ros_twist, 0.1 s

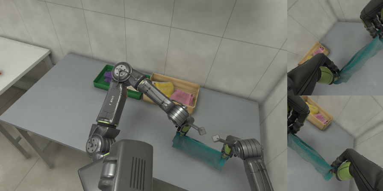R 511 -33 179, -11 -6 -99, 78 61 -12, 0, tips 16 36 125, 21 51 126, 5 51 126, -12 47 122, -28 49 109. L 414 138 180, -11 -6 -99, -93 -34 13, 2, tips 15 -34 126, 21 -51 126, 4 -51 126, -12 -47 122, -28 -49 110. Base. Camera -8 -174 972, 35 57 -74, 87 -49 3

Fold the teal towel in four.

right_twist: {linear: {x: -0.066, y: 0.052, z: -0.003}, angular: {x: -0.03, y: 0.09, z: 0.12}}
right_gripper: {position: 0.000}
right_thumb: {thumb_x: 0.000, thumb_y: 0.000, thumb_z: 0.000}
right_index: {index_x: 0.000, index_y: 0.000, index_z: 0.000}
right_middle: {middle_x: 0.000, middle_y: 0.000, middle_z: 0.000}
right_ring: {ring_x: 0.000, ring_y: 0.000, ring_z: 0.000}
right_little: {little_x: 0.000, little_y: 0.000, little_z: 0.000}
left_twist: {linear: {x: -0.091, y: 0.034, z: -0.004}, angular: {x: -0.01, y: 0.04, z: 0.11}}
left_gripper: {position: 0.000}
left_thumb: {thumb_x: 0.000, thumb_y: 0.000, thumb_z: 0.000}
left_index: {index_x: 0.000, index_y: 0.000, index_z: 0.000}
left_middle: {middle_x: 0.000, middle_y: 0.000, middle_z: 0.000}
left_ring: {ring_x: 0.000, ring_y: 0.000, ring_z: 0.000}
left_little: {little_x: 0.000, little_y: 0.000, little_z: 0.000}
cmd_vel: {linear: {x: 0.000, y: 0.000}, angular: {z: 0.00}}
